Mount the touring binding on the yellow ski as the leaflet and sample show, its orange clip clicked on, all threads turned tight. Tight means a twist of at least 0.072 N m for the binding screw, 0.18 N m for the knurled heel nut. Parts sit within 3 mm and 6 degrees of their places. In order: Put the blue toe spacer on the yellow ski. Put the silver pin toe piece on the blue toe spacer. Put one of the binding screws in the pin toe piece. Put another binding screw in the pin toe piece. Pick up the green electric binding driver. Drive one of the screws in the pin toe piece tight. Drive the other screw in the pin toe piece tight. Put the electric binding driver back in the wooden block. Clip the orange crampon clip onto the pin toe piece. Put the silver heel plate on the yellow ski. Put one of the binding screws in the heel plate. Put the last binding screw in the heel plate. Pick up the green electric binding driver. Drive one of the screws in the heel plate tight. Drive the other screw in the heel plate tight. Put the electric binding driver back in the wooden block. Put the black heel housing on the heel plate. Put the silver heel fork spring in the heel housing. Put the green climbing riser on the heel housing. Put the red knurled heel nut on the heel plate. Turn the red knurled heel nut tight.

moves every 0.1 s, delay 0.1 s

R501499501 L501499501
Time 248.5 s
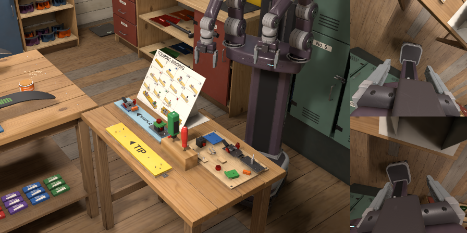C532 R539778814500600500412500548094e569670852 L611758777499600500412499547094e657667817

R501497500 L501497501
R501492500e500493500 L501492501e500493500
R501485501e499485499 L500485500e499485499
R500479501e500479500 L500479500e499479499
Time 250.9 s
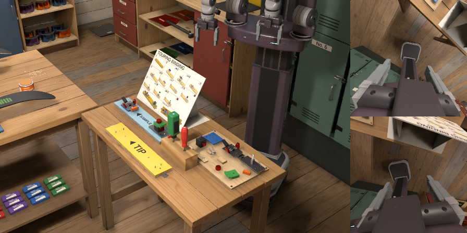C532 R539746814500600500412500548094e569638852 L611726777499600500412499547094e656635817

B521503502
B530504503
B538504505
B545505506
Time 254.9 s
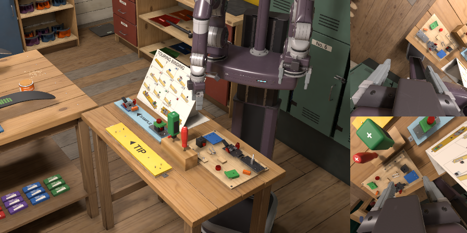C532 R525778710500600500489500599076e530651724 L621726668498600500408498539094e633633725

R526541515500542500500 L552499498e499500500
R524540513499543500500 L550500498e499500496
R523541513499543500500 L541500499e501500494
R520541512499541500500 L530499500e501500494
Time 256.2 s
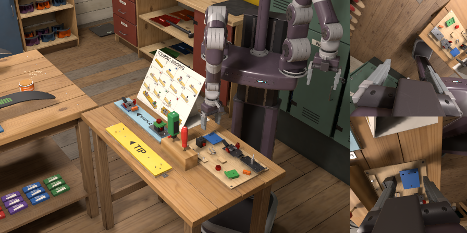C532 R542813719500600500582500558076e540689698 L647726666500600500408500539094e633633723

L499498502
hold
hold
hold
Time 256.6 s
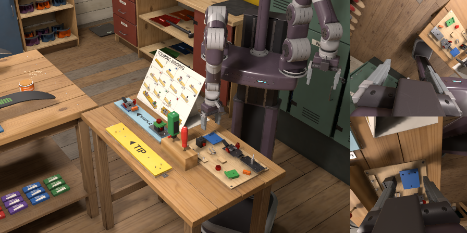C532 R542813719500600500582500558076e540689698 L647726667500600500408500539094e633633724

hold
hold
hold
hold
hold
R500499501
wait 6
R503503496
R507506492
R510509488
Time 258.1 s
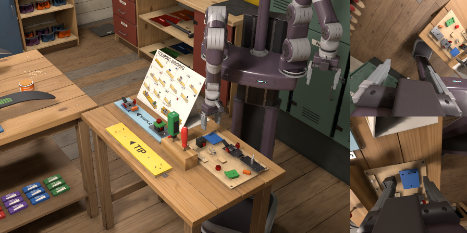C532 R542813719500600500581500558076e541689698 L647726667500600500408500539094e633633724

R511509487
R507508492
R503506497
R500503501
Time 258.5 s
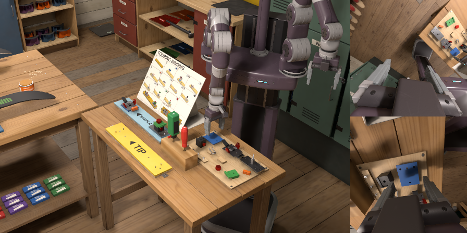C532 R546817714499600500582500558076e547692696 L647726666500600500408500539094e633633724

hold
hold
hold
hold
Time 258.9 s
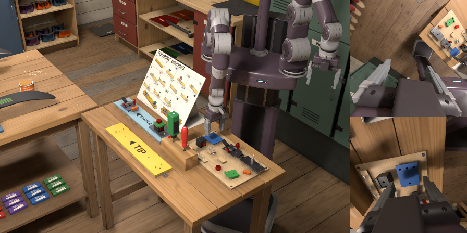C532 R546818714500600500582500558076e547693696 L647726667500600500408500539094e633633724

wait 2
R496498505
R493497510
R490497514499500500500
R489498517
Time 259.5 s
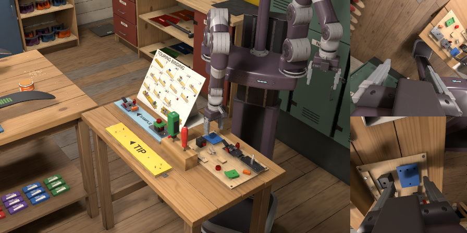C532 R545818715500600500581500558076e545693696 L647726666500600500408500539094e633633724

R493501511
R497503505
R499503501
R500501500
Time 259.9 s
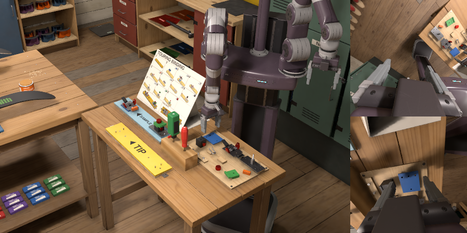C532 R542818720500600499582500558076e540695697 L646726667500600500408500539094e633633724

hold
hold
hold
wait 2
R504509496
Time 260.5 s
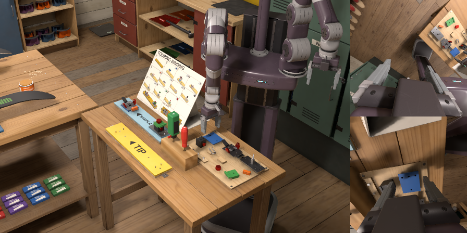C532 R542818720500600499582501558076e540695697 L647726667500600500408500539094e633633724

R507519491
R507524490500501499500
R505522493
R502514497500500500500
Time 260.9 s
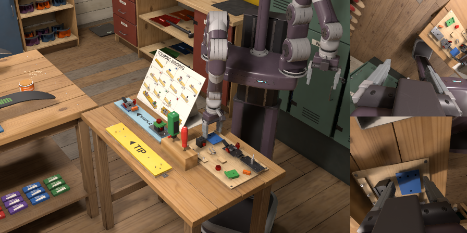C532 R544825717500600500582500557076e543701695 L647726667500600500408500539094e633633724

hold
R500500501
hold
R500500501500500500460
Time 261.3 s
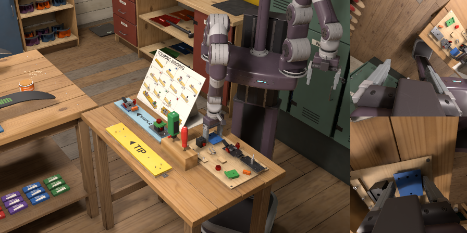C532 R545829715500600500582500557076e544705695 L647726667500600500408500539094e633633724

R500500501500500500460
R500499501500500500460
R499499501500500500490
R499500501500500500490
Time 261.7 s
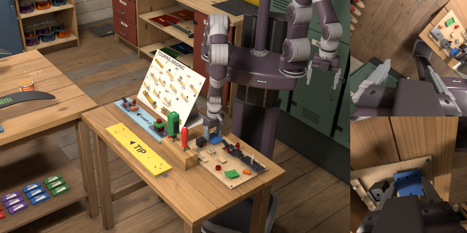C532 R545829716500600500582500558065e545705695 L647726667500600500408500539094e633633724

R500500501500500500490
hold
hold
hold
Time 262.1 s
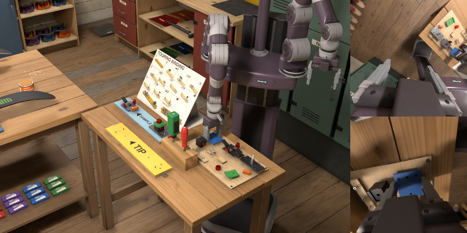C532 R545829716500600500582500558065e544705695 L647726667500600500408500539094e633633724

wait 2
R500483501
R498468501
R490467502
R480474504
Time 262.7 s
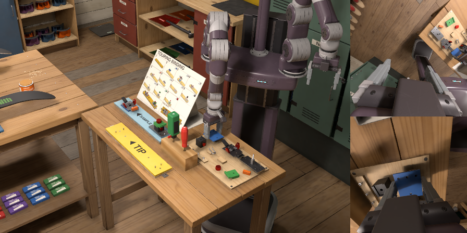C532 R545822716500600500582500558065e544698696 L647726666500600500408500539094e633633724

R467476505
R457475505500500500500
R452475506
R450476507
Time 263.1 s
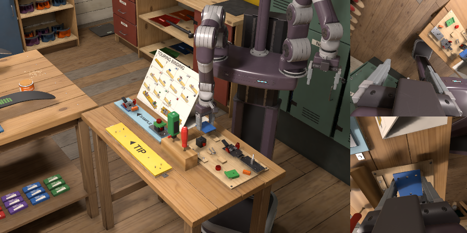C532 R532812717501600499582500558065e527686701 L647726667500600500408500539094e633633724

R450478507
R450479507
R450480507
R449482506
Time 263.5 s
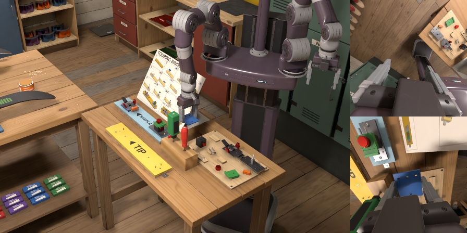C532 R512802720501600499582500557065e507675716 L646726667500600500408500539094e633633724

R452485505
R455488504e475490515 Le500501500
R461492503e471493507 Le500502500
R468496502500499500500e474497504 Le500502501
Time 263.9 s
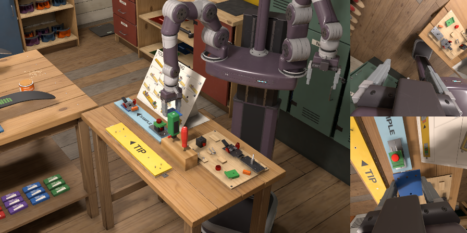C532 R492796722500600500582500557065e497669726 L646726667500600500408500539094e633633724

R472499502
R475500503
R476500503
R467505503
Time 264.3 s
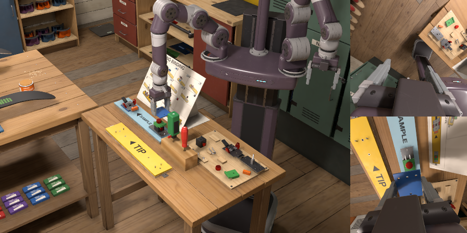C532 R480796724501600501581499558065e488669728 L646726667500600500408500539094e633633724

R456512505
R451518506
R451522506
R453526506
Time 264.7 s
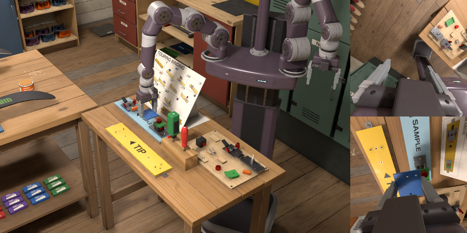C532 R463800725501600500581499558065e481676733 L646726667500600500408500539094e633633724

R455528506
R456529506
R457529506
R462527506
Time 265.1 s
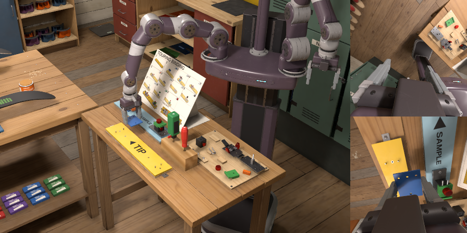C532 R444812728502600500581499558065e472692737 L646726667500600500408500539094e633633724

R470524505
R481516503
R492508502
R498502501
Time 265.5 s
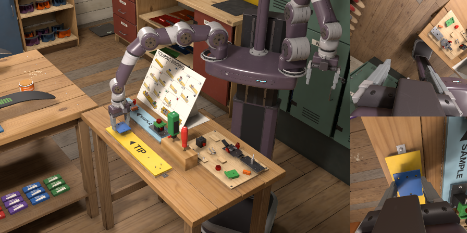C532 R430822730501600500581499558065e469708740 L646726667500600500408500539094e633633724

R500500500
hold
hold
hold
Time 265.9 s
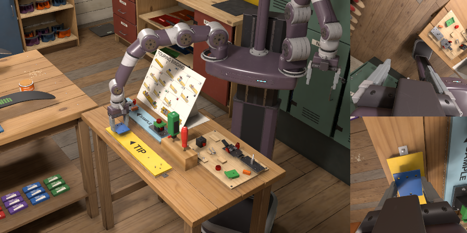C532 R430823730501600500581500558065e469709740 L646726667500600500408500539094e633633724

hold
R503498500
hold
hold
hold
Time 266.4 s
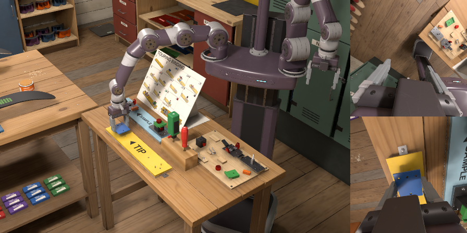C532 R430823730501600500581500558065e469709740 L646726667500600500408500539094e633633724

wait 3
R502499499
R503500498
R505501497
R505501496
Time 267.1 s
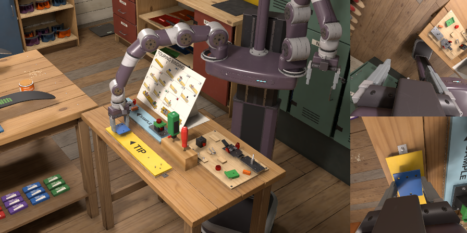C532 R431824729501600500581500558065e469709740 L646726667500600500408500539094e633633724

R504501496
R504501496
R503502497
R502503498
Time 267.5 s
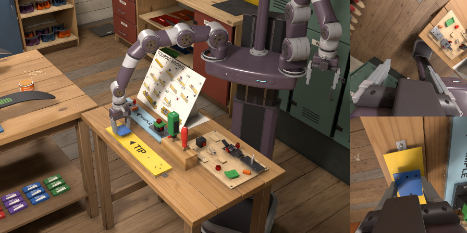C532 R432825727501600500581500558065e469709738 L646726667500600500408500539094e633633724

R501504500
R501504501500500501500
R501504501
R501505501
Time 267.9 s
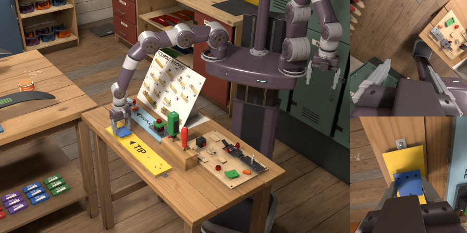C532 R432826727500600500581500558065e469711738 L646726667500600500408500539094e633633724

R500505501
R501504501
R501503501
R501501501
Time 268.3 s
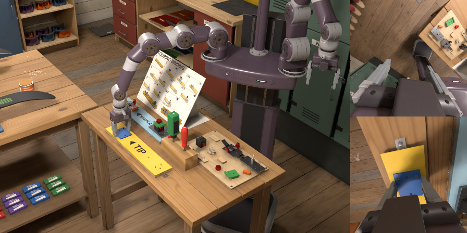C532 R432829727500600500581500558065e469713738 L646726667500600500408500539094e633633724

hold
hold
R501500501500500500511
R501499501
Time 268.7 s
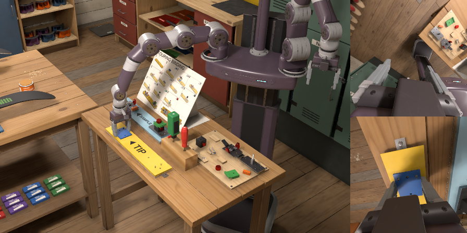C532 R432829727500600500581500558066e469713738 L646726667500600500408500539094e633633724

hold
hold
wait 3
R501487501
R502474500
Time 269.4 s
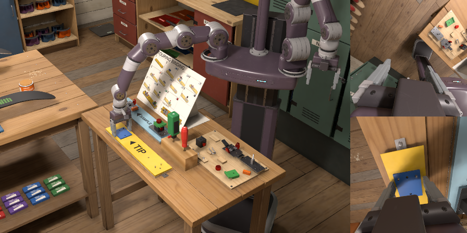C532 R432829727500600500581500558076e469713738 L646726667500600500408500539094e633633724

R510466498
R520466496
R531466494
R540467493
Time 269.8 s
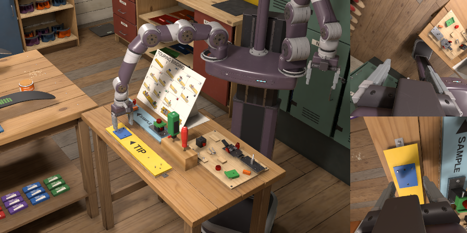C532 R436817726500600500581501558076e471700737 L646726667500600500408500539094e633633724

R546469493
R549472494500500499517
R551475495
R552479497
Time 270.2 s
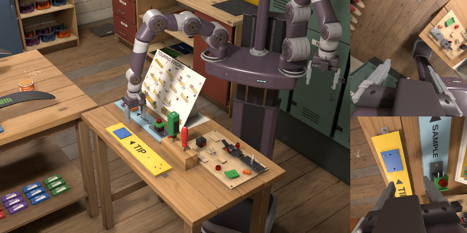C532 R453804723499600500581501558081e478682733 L646726667500600500408500539094e633633724

R553483499500499499500
R553487500
R547492500
R539496501e521494493 Le500499500
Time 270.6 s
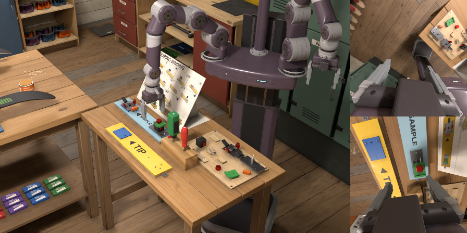C532 R475797722499600500581501559093e487671729 L646726667500600500408500539094e633633724

R535498501e528498499 Le500499500
R541500499e539501502 Le500499500
R549502497e547503501 Le500498500
R554504495e550506500 Le500498499
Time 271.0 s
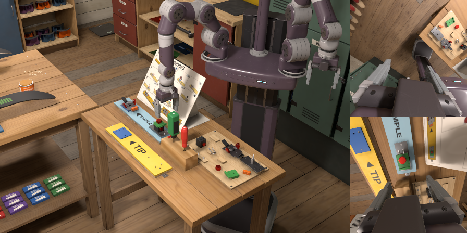C532 R491797722500600500581501559093e499670727 L646726667500600500408500539094e633633724

R554506492
R552507488
R551508485
R550509481
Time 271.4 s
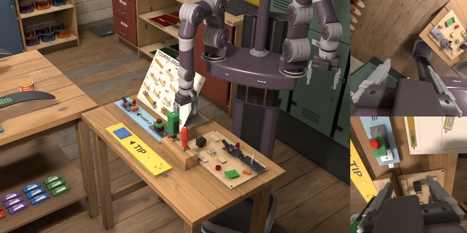C532 R513799719499600500581501559093e518673724 L647726667500600500408500539094e633633724

R549509479
R548509476
R548509475
R547510473
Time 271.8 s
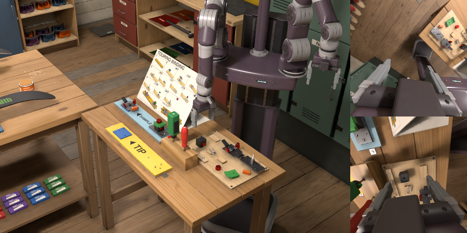C532 R534804711499600500581501559093e536677717 L647726667500600500408500539094e633633724

R546512472
R546513471
R545515471
R539517475
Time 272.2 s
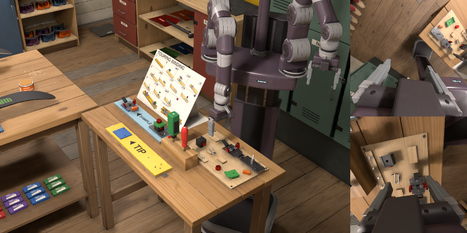C532 R553809700499600500581501559093e553682707 L647726667500600500408500539094e633633724

R531518479
R519513486
R508508493
R502503497
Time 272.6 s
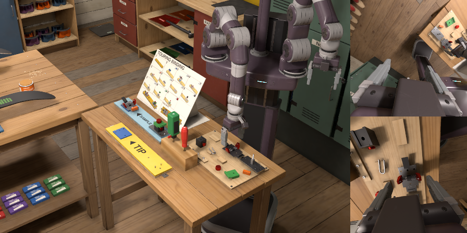C532 R566816691499600500581500559093e564689699 L647726666500600500408500539094e633633724

R500501500
hold
hold
hold
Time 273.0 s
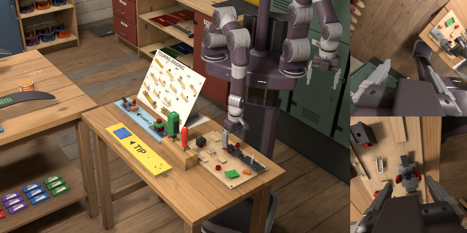C532 R567817691500600500581500559093e564690700 L647726667500600500408500539094e633633724

hold
R499500501
R498500501
hold
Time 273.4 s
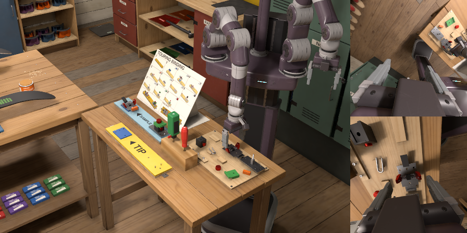C532 R567817690500600500581500559093e564690700 L647726666500600500408500539094e633633724

hold
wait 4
R500508501
R500517502
R499521502
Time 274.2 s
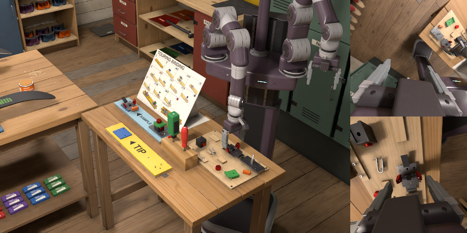C532 R566818690500600500581500559093e564692700 L647726667500600500408500539094e633633724

R499518500
R499511500
R500504500
hold
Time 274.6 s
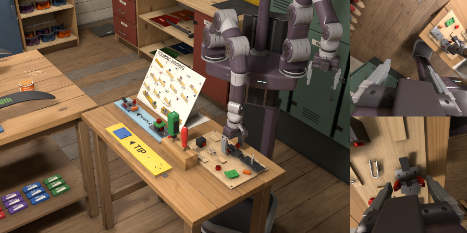C532 R566826691500600500581500559093e564699699 L647726666500600500408500539094e633633724

hold
hold
R499500501500500500460
R499500501500500500460
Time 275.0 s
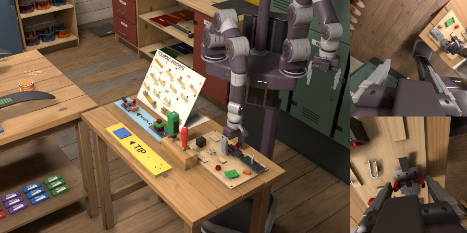C532 R566826691500600500581500559093e564700700 L647726667500600500408500539094e633633724

R500499501500500500460
R500499501500500500490
R500499501500500500490
R499499501500500500490
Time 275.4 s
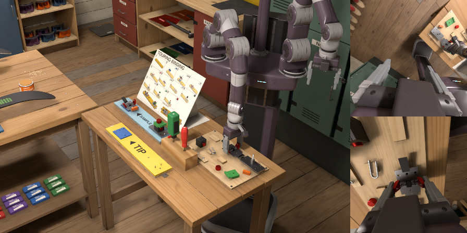C532 R566826691500600500581500559075e564700699 L647726666500600500408500539094e633633724

hold
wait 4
R500483501
R498468502
R490470507
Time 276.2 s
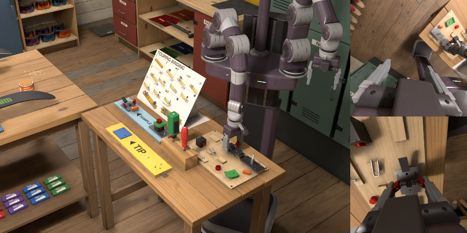C532 R566822690500600500581500559075e564697699 L647726666500600500408500539094e633633724

R478480514
R466484521
R458483525
R454483527
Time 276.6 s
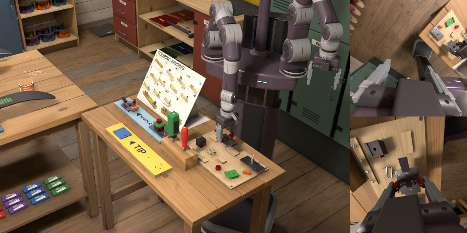C532 R556813696501600500581500559075e556687705 L647726666500600500408500539094e633633724

R454483528
R453483527
R453484527
R453484526
